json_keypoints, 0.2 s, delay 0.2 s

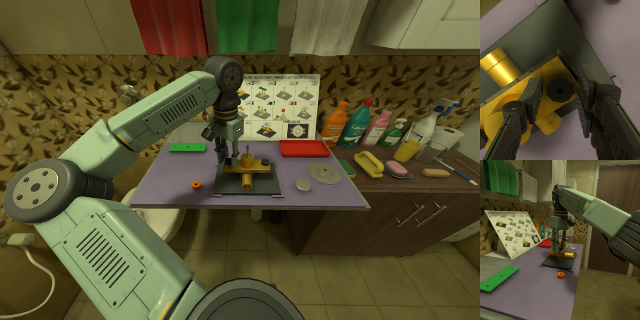R 635 72 107, 1 0 -100, 52 85 0, 34. Base. Camera 240 6 439, 76 6 -65, 7 -100 0
{"arm": {"points": [633.9, 71.9, 226.9, 620.8, 48.9, 106.8, 648.8, 94.8, 107.0]}, "base": [0.0, 0.0, 0.000]}

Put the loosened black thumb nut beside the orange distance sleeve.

{"arm": {"points": [635.2, 71.9, 226.7, 631.7, 57.3, 106.7, 638.4, 86.3, 106.7]}, "base": [0.0, 0.1, 0.000]}
